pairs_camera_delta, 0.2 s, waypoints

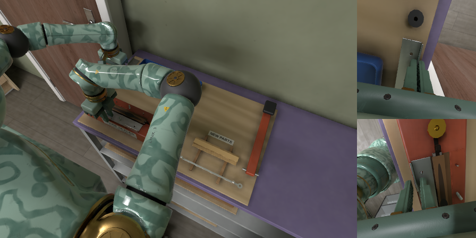R -254 -10 772, -1 53 85, 45 -75 48, 15. L -271 -204 966, -2 53 85, -89 -39 23, 2. Base. Camera 739, 1 -53 -85

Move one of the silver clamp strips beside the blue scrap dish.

R: position x=+0 y=+0 z=+0 rotation rx=-0.1 ry=-0.2 rz=+0.0 grip=-15 | L: position x=+0 y=+0 z=+0 rotation rx=+0.1 ry=-0.1 rz=+0.1 grip=+12 | base forward=+0 left=+0 turn_left=+0.0
